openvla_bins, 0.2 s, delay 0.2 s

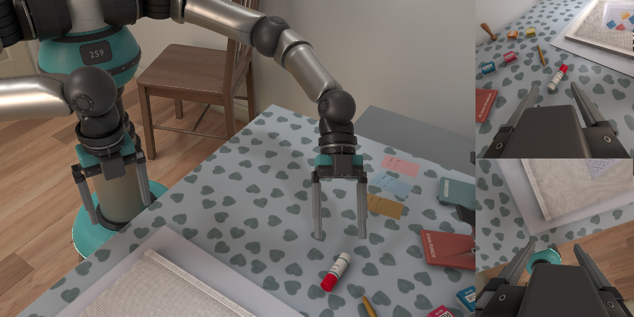R -203 84 725, 0 77 63, -88 30 -37, 80. L 183 131 749, -1 99 -15, -100 -1 1, 66. Camera 630, 0 -77 -63

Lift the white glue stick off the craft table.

128 128 128 128 128 128 255 128 132 128 128 128 128 210
